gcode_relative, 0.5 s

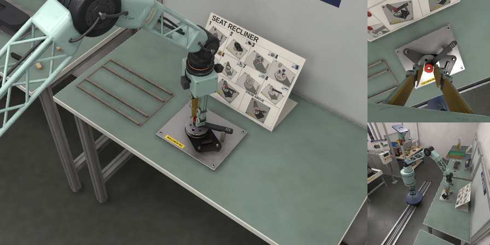R 738 -593 987, 0 0 -100, -87 -49 0, 37. Base. Camera -339 -709 2242, 63 10 -77, 16 -99 0

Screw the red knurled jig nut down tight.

G91 G1 X-0.3 Y-0.2 Z0.0 A0.0 B0.0 C-2.1 S18.9
